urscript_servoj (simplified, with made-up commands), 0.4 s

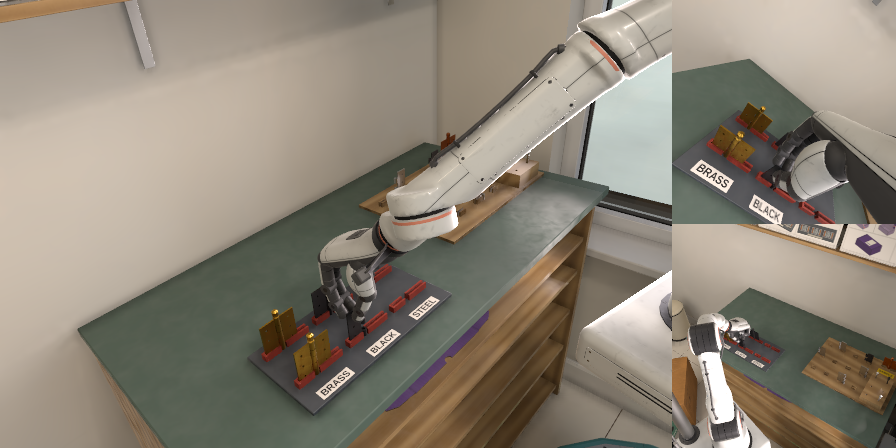R joints -60 17 114 -69 39 82, 438 469 91, 6 0 -100, 97 25 6, 5, tips 21 53 176, 33 79 178, 9 79 178, -14 61 79, -31 59 72. Torso joints 526. Base. Camera -154 782 671, 76 -39 -51, -51 -85 -11
servoj([-1.0491, 0.2975, 1.9850, -1.2027, 0.6819, 1.4225])
rq_move(246)
set_thumb([0.021, 0.053, 0.176])
set_index([0.033, 0.079, 0.178])
set_middle([0.009, 0.079, 0.178])
set_ring([-0.014, 0.061, 0.079])
set_little([-0.031, 0.059, 0.072])
set_torso([0.526])
set_base([0.000, 0.000, 0.0000])

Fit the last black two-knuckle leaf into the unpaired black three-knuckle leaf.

servoj([-0.9915, 0.2355, 2.0025, -1.1408, 0.6670, 1.3133])
rq_move(214)
set_thumb([0.022, 0.045, 0.176])
set_index([0.033, 0.088, 0.178])
set_middle([0.009, 0.088, 0.178])
set_ring([-0.014, 0.055, 0.089])
set_little([-0.030, 0.056, 0.082])
